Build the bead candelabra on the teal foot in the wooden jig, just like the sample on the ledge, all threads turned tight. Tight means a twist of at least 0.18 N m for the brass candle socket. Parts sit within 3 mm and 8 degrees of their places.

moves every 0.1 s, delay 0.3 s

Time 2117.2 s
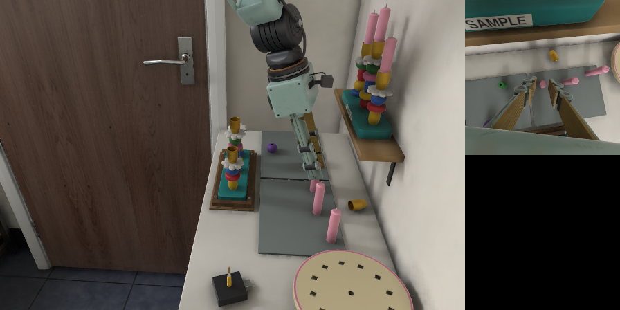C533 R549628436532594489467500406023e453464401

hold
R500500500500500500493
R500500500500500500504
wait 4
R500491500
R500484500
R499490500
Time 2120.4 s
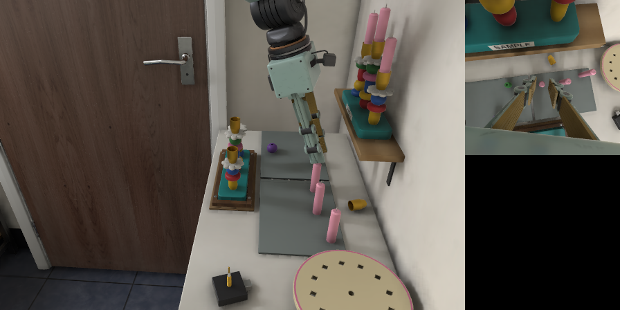C533 R549616436532594489467500406036e449456399

hold
R501515500
R501530500
R501533500
R500522499
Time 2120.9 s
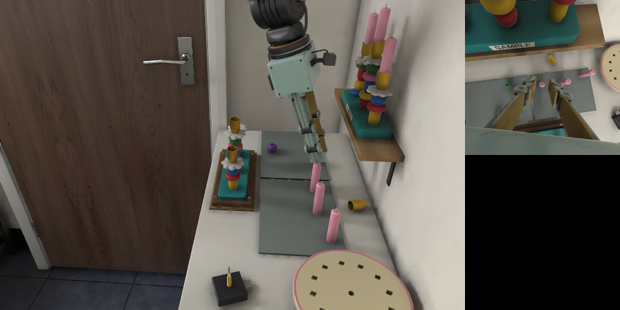C533 R549616436532594489467500406036e449458399

R500509500
R500505500
hold
R499500500500500500478
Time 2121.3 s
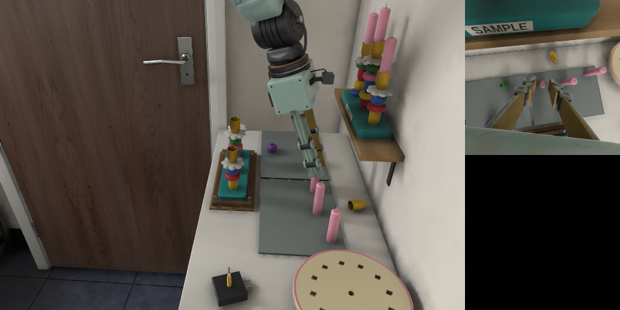C533 R550627436532594488467500406036e453464401

R500500500
hold
hold
hold
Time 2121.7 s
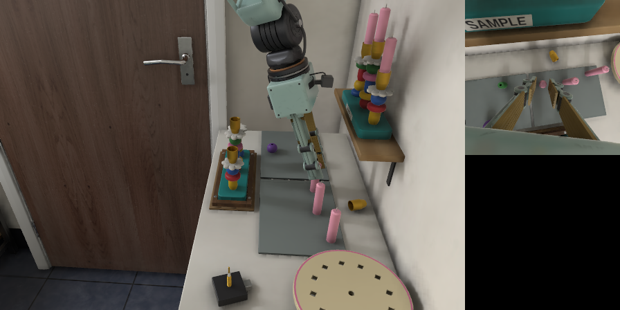C533 R550628436532594489467500406036e453464401

hold
hold
R500500500500501500493
R500500500500501500504
R500500500500500500500
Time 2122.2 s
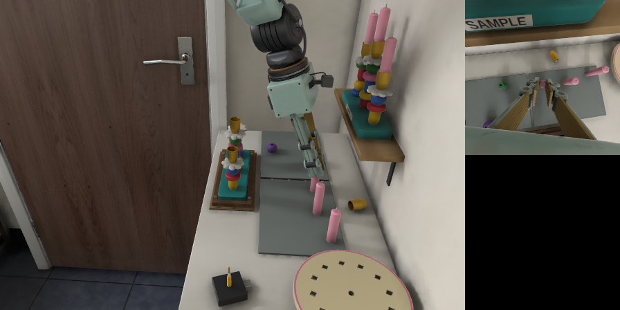C533 R550628436532594489467500406019e453464401

hold
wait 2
R500491500
R500484500
R499490500
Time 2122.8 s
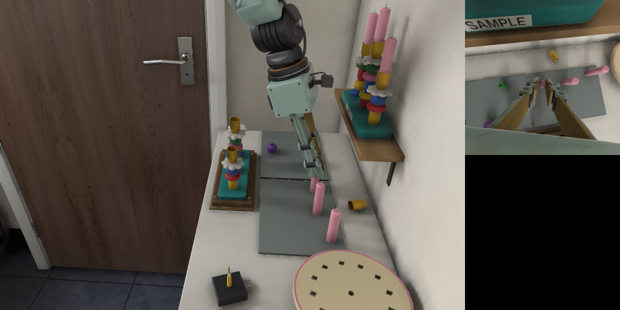C533 R550628436532594488467500406018e453464401

R500504500
R501512500
R500510500
R500506500
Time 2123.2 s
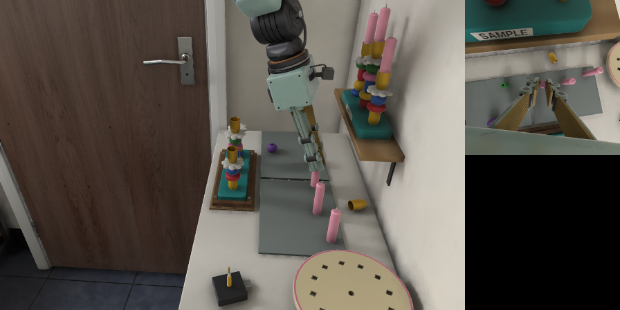C533 R549624436532594489466500406018e452462401

hold
hold
hold
R500501500500500500511
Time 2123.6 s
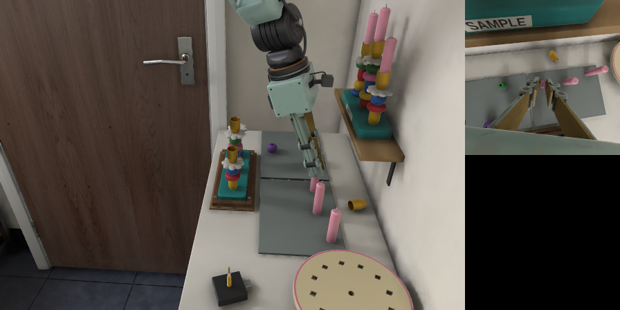C533 R550628436532594488467500406018e453464401

hold
R500500500
hold
hold
